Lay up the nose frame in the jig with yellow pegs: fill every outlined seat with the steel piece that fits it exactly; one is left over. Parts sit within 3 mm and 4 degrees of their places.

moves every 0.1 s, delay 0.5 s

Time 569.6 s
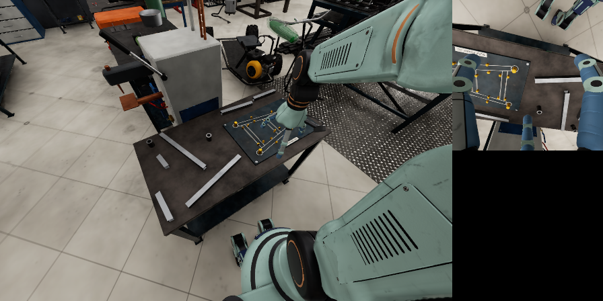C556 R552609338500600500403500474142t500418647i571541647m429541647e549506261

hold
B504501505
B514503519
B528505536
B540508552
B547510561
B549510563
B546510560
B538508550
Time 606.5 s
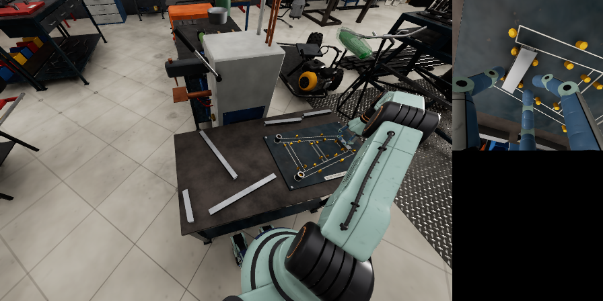C556 R659661377496600501403497475044t500451647i517511647m482511647e608571316

R436500483499499500500
R436500482
R436500481499499500500
R436500480
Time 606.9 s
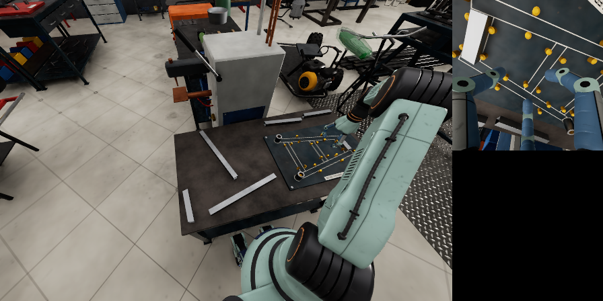C556 R639655372497600501403497474064t500455647i533519646m468519647e594548313

R437500479500499500500
R439500479
R438500478499500500500
R438500477499499500500
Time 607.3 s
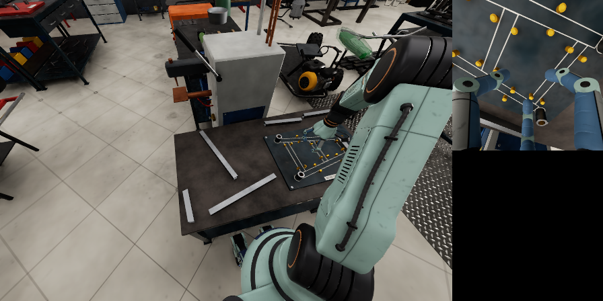C556 R611654365498600501404498473060t500462647i533519646m467519647e578534309

R438500476
R440500475500499500500
R439500474
R439500474
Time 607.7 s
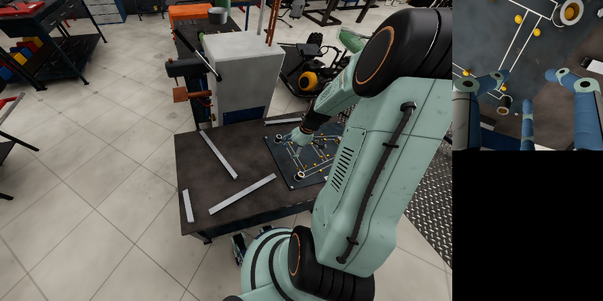C556 R580654354499600501404500472060t500462647i533519646m467519647e564525303

R440500473
R441500472499499501500
R441500472
R440500471
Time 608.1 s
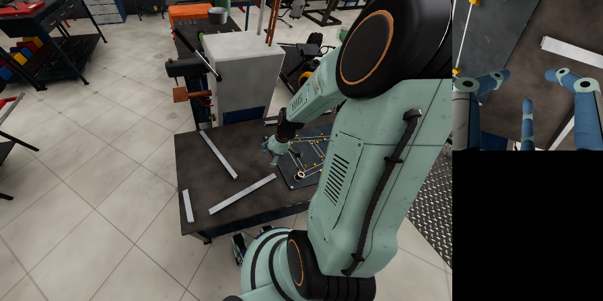C556 R554654343501600501404501471060t500462647i533519646m467519647e552519296

R440500470500499501500
R441500470
R442501469
R442501468499499502500
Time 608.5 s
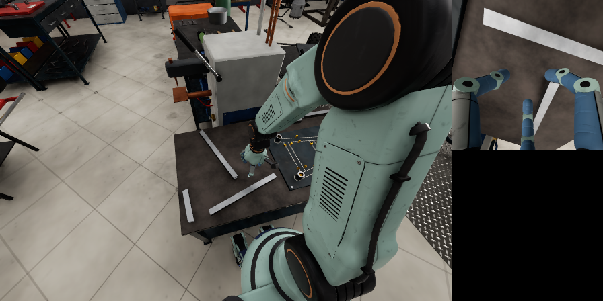C556 R531654332501600501404501470060t500462647i533519646m467519647e541516289

R442500468
R442501468499499501500
R442502467
R446505469
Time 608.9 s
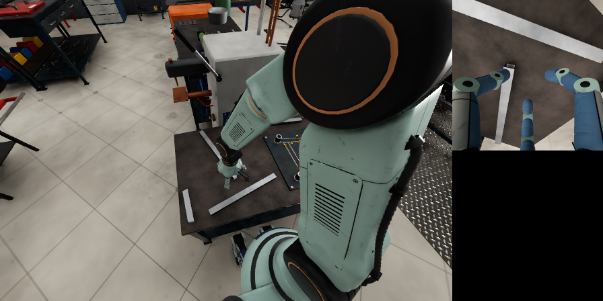C556 R502654317501600501405502469060t500462647i533519646m467519647e531516284

R453508472
R465512479499499501500
R481516490
R493515498
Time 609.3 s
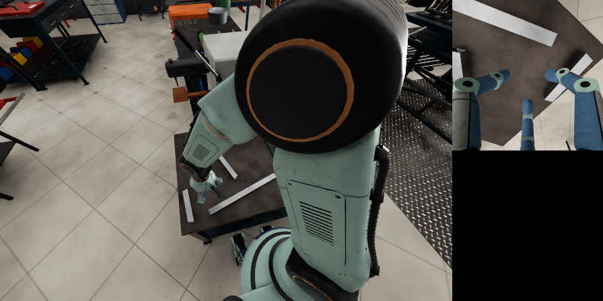C556 R480654304501600501405501468060t500462647i533519646m467519647e520518280

hold
hold
hold
hold
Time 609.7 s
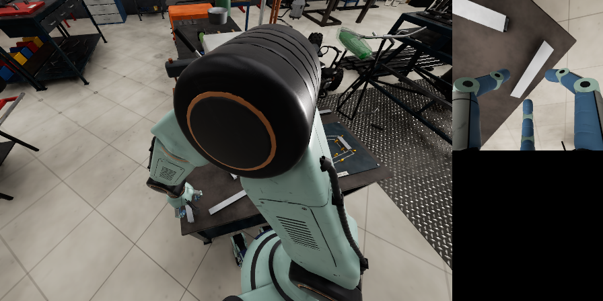C556 R460658291501600500406501467060t500462647i533519646m467519647e508523277

R497509502
R495519504
R496523503
R498523501
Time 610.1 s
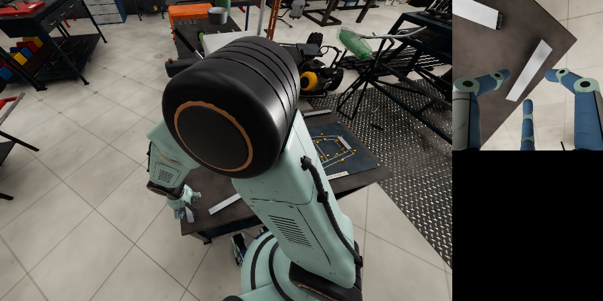C556 R459661291500600500406500467060t500462647i533519646m467519647e504525278

R500518500
R500511500
R500505500
hold
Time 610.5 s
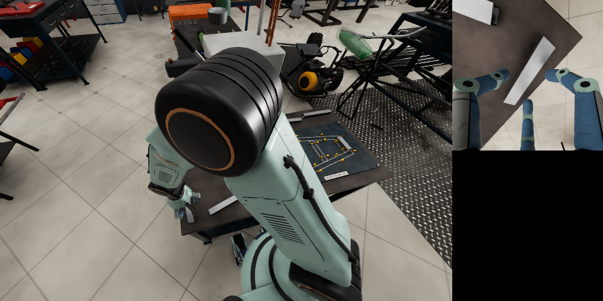C556 R458667292500600500406500467060t500462647i533519646m467519647e501528280

hold
hold
Rt500507501i495497501m506496500
hold
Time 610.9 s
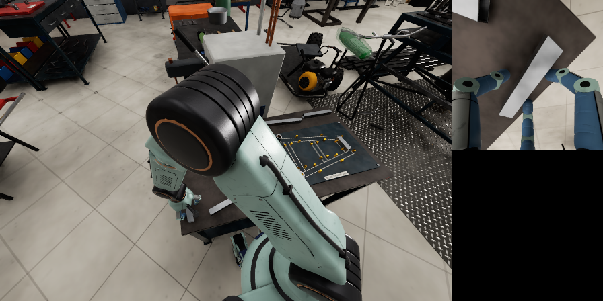C556 R458673292500600500405500467060t500462647i533519646m467519647e496533282

Rt500508501i495496501
Rt500509500i494496500m506496500
Rt500510499i493496499m506496500
Rt500510499
Rt500507499i495497499m507496499
Rt500510498i495496499m507496499
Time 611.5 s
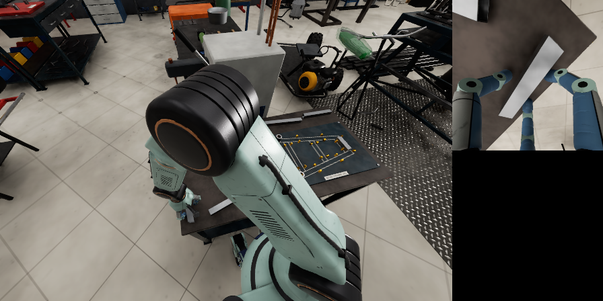C556 R458673292500600500406500467052t500467648i530518647m471517647e496533282

Rt500513496i494494498m507494498
Rt500515494i494493498m506493497
Rt500517492i494491497m505491496
Ri494489497m503490497
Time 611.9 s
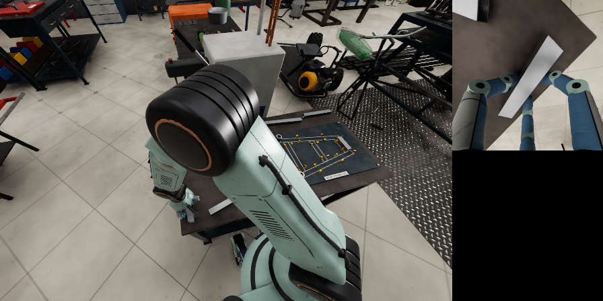C556 R458673292500600500406500467038t500475648i524514647m476514647e496533282

Rt500517492i494488496m503489497
R500498500
R500495500
R500490500
R501484500
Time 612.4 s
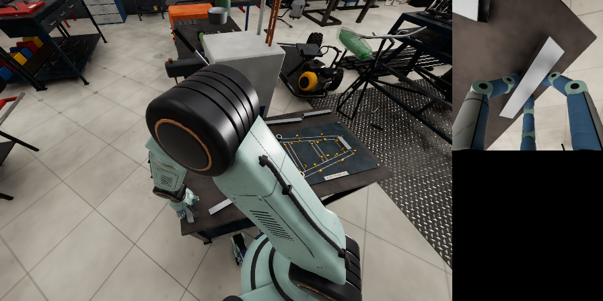C556 R458673292500600500406500467033t500479648i522515647m479515647e496533282

R504474502500502500500
R510467506500506500500
R525469516500515500500
R540475525500523500500
R551485531500529500500
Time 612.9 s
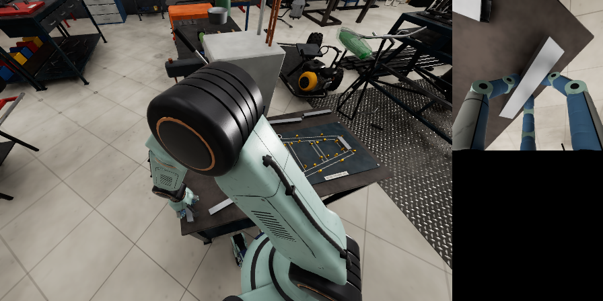C556 R458672292500600500406500467033t500479648i522514647m479514647e498532281

R557493534500532499500
R558498535500533499500
R559499535500534499500
R560500533500533499500
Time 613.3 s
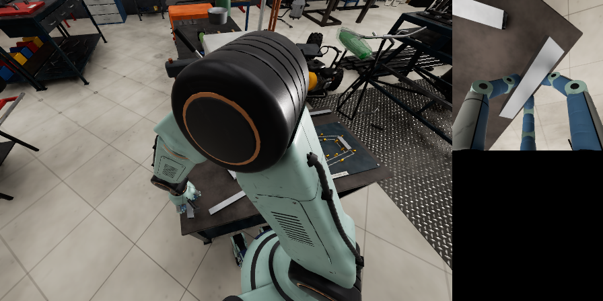C556 R461661294500600500403500474033t500479648i522514647m479514647e508523279

R561500533501533499500
R560500533501534499500
R561500531500534499500
R563500530500534499500
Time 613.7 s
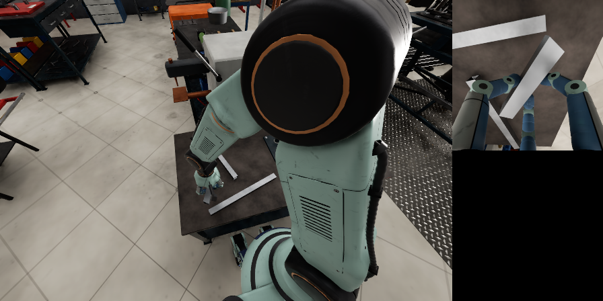C556 R483655308499600500402499518032t500479648i522514647m479514647e523518283

R563500530500534499500
R563500529501534499500
R563500528501533498500
R564500528500534498500
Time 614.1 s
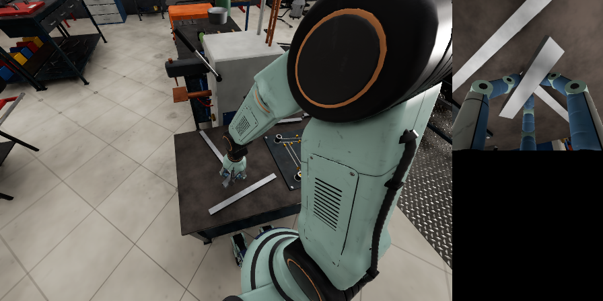C556 R512655325499600500426499568032t500479648i522514647m479514647e534517287

R564500527500534499500
R564500525500533499500
R565500524500533499500
R565500523500534499500
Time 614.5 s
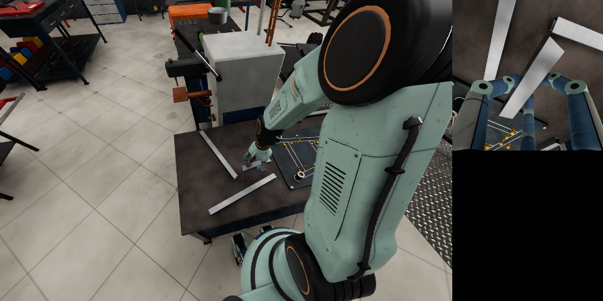C556 R536655336498600500463500593032t500479648i522514647m479514647e545518292

R566501523500534499500
R567501522500534498500
R567501521500534498500
R566501519501533499500
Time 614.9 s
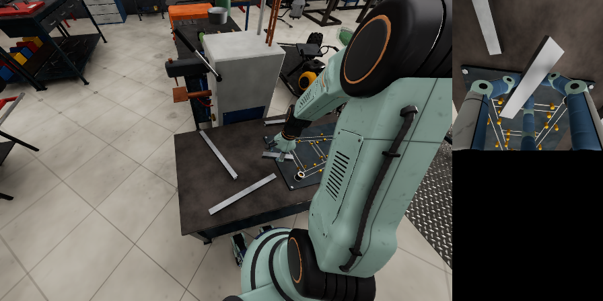C556 R563655348499600500512500599032t500479648i522514647m479514647e557522299

R566504518501532499500
R560510515500529499500
R548515512500524499500
R529518507500515499500
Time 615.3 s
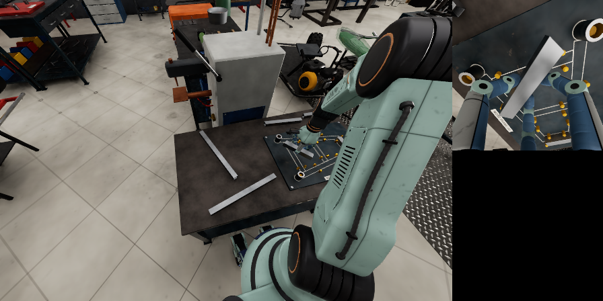C556 R591655358499600500559501581032t500479648i522514647m479514647e570529306

R512518503501507499500
R503511501501502499500
R501504500
hold
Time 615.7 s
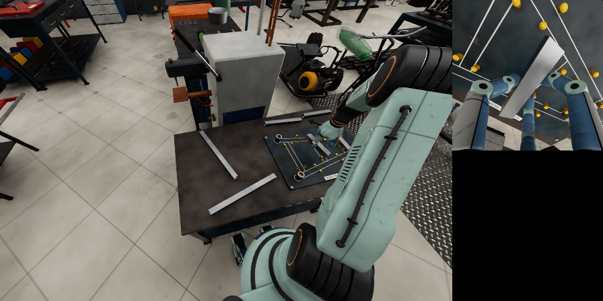C556 R622657367499600500592501539032t500479648i522514647m479514647e584539311

hold
hold
R499501501
R499504502500499499500
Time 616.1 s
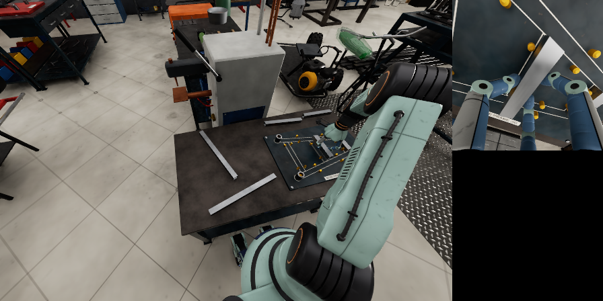C556 R630663368499600500597501525032t500479648i522514647m479514647e590547314

R499505501
R500505500
R500505500
R500505500
R500505500
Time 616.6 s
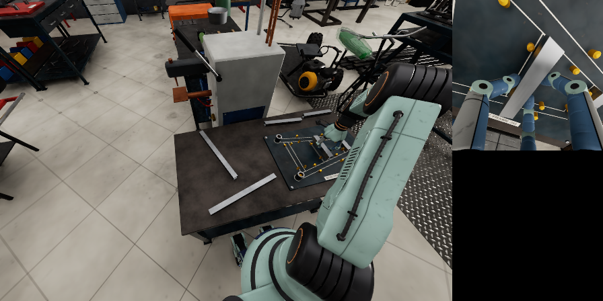C556 R630664369500600500597500525032t500479648i522514647m479514647e590547314

R500505500
R500505500
R500505500
R500505500
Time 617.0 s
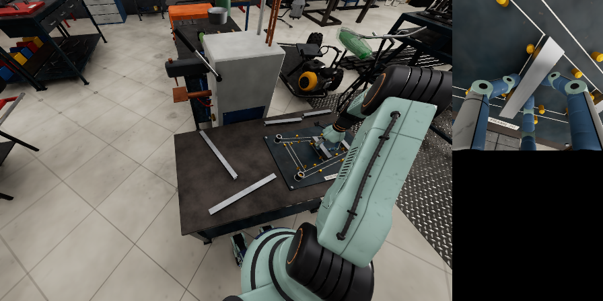C556 R630667369501600500596499526032t500479648i522514647m479514647e590548315

hold
hold
hold
Rt500514494i494493497m500498500
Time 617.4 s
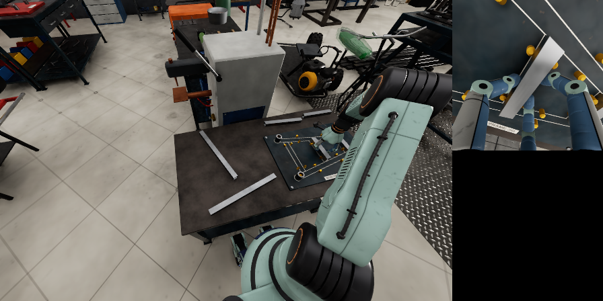C556 R630669369501600500596499526032t500479648i522514647m479514647e591550316

Rt500505498i498496499m500499500
Rt500499500i501500500m499500500
R500498500t500497500i503501500m498500500
R500496500t500495500i505502500m496501500
R499492500t500483499i514506499m486506499
R499484500t500472498i523511499m476511498
R496476500t500470499i525513499m474513499
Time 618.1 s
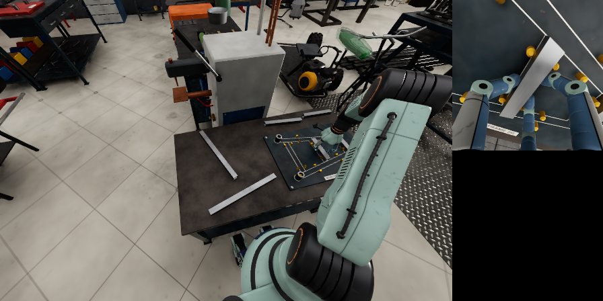C556 R630670369501600500596499526033t500479647i521515647m479516647e591550316

R483473501500499500500i516508499m483509499
R466472504500498500500t500491500i508504500m492504500
R451479506500497500500
R441488507500496501500
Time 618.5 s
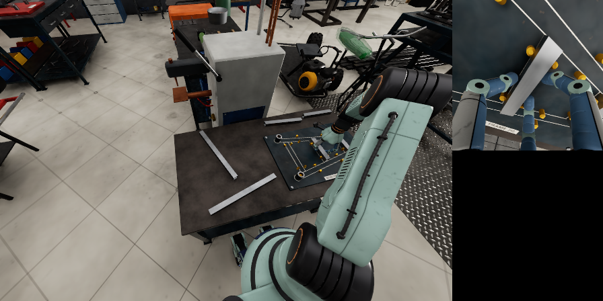C556 R630669369501600500596499526045t500471648i527518647m474517647e591549316

R437496507499496501500
R437499507499497501500
R436500507500496501500
R436500507500496501500
